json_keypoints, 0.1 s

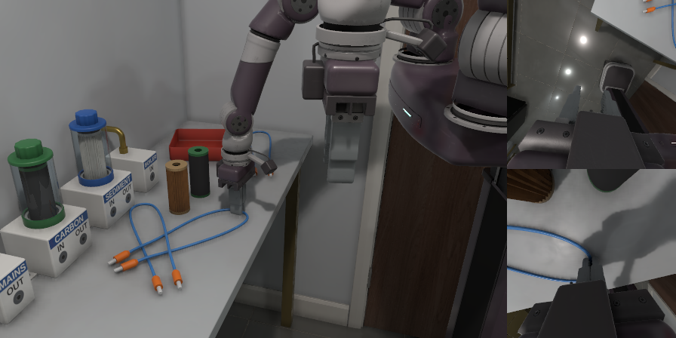R 473 -60 813, 0 0 -100, -37 -93 0, 5. L 316 399 1152, 0 0 -100, 0 -100 0, 40. Base. Camera 390 890 1382, 4 -90 -44, -100 -5 0
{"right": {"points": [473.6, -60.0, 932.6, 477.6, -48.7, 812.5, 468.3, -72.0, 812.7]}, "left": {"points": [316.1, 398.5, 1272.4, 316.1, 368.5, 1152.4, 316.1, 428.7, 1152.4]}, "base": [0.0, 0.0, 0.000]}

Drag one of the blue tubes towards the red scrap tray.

{"right": {"points": [473.4, -60.4, 941.7, 476.7, -51.3, 821.7, 469.3, -69.9, 821.7]}, "left": {"points": [316.3, 398.5, 1272.3, 316.2, 368.5, 1152.3, 316.2, 428.7, 1152.3]}, "base": [-0.2, -0.1, 0.000]}
